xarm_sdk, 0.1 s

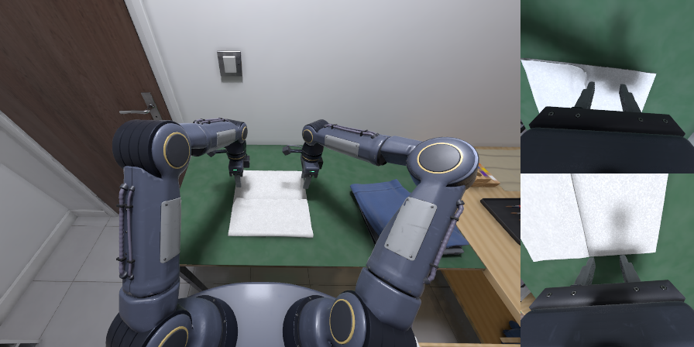R 528 -178 871, -7 0 -100, 100 -3 -7, 46. L 536 83 871, -6 0 -100, 100 -3 -6, 46. Base. Head 0 49. Camera 51 -1 1461, 66 0 -75, 0 -100 0
right.set_servo_cartesian([528.5, -178.4, 871.3, -176.3, 0.4, 88.1])
right.set_gripper_position(354)
left.set_servo_cartesian([536.1, 83.0, 870.9, -176.4, 0.0, 88.5])
left.set_gripper_position(352)
base.move(0.0, 0.0, 0.0)
head.move(0.0, 48.8)

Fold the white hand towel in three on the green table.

right.set_servo_cartesian([561.4, -179.4, 880.0, -183.2, 0.0, 88.0])
right.set_gripper_position(400)
left.set_servo_cartesian([569.1, 82.4, 879.7, -183.4, 0.1, 88.5])
left.set_gripper_position(399)
